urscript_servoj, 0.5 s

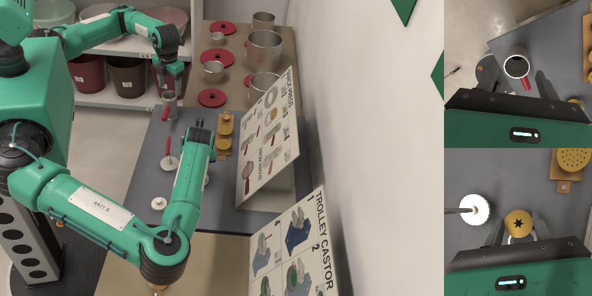R joints 79 40 -89 113 -94 66 -17, 513 -62 33, 0 38 -92, 100 -2 0, 52. L joints 73 54 -63 126 -91 107 112, 458 239 132, 0 1 -100, 68 -73 -1, 70. Torso joints 585. Camera 404 -907 979, 16 69 -71, 98 -18 4
servoj([1.3760, 0.6969, -1.5479, 1.9785, -1.6372, 1.1550, -0.2900]) # right
rq_move(134) # right
servoj([1.2661, 0.9423, -1.0974, 2.2002, -1.5866, 1.8611, 1.9606]) # left
rq_move(93) # left
set_torso([0.585])

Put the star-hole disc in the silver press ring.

servoj([1.2420, 0.9540, -1.4372, 2.0099, -1.3970, 0.9059, -0.6254]) # right
rq_move(141) # right
servoj([1.2676, 0.9427, -1.0956, 2.1986, -1.5834, 1.8617, 1.9593]) # left
set_torso([0.583])
